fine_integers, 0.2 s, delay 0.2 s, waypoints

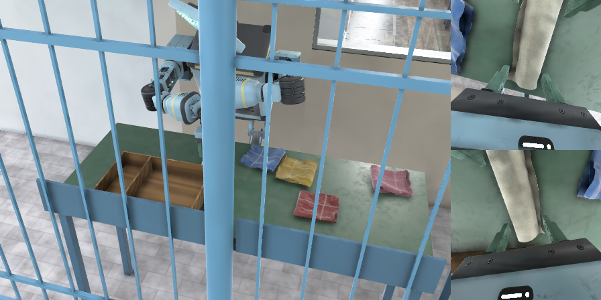R 522 38 49, -4 -1 -100, -12 99 0, 67. L 407 25 50, 10 1 -100, 11 -99 0, 67. Base. Camera 2002 533 1170, -79 -23 -58, -28 96 0
52190,3798,4915,1879,-30993,62,6704,40690,2485,4957,-31315,-1755,-1534,6696,0,0,0

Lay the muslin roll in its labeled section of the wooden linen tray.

52253,3294,4675,1882,-31011,-128,6704,40767,2010,4655,-31237,-1742,-1532,6846,-11,-27,0
